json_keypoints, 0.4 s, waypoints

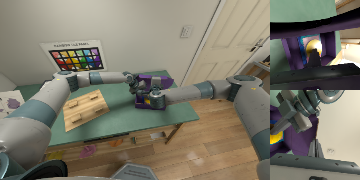R 676 -32 232, 96 6 -27, 27 2 96, 2. L 642 -21 47, 5 -62 -78, 5 -78 62, 0. Base. Head 9 46. Camera 135 13 656, 69 10 -72, 15 -99 0
{"right": {"points": [561.1, -39.6, 264.5, 673.4, -32.6, 221.3, 679.4, -32.3, 242.4]}, "left": {"points": [637.0, 53.5, 141.4, 643.0, -28.7, 53.5, 642.0, -13.0, 41.1]}, "base": [0.0, 0.0, 0.000], "head": [0.150, 0.800]}

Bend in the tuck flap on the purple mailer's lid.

{"right": {"points": [586.0, -38.5, 313.1, 678.6, -32.8, 236.4, 690.0, -32.1, 252.8]}, "left": {"points": [636.5, 53.4, 137.4, 642.1, -28.2, 49.1, 641.1, -12.4, 36.7]}, "head": [0.148, 0.800]}
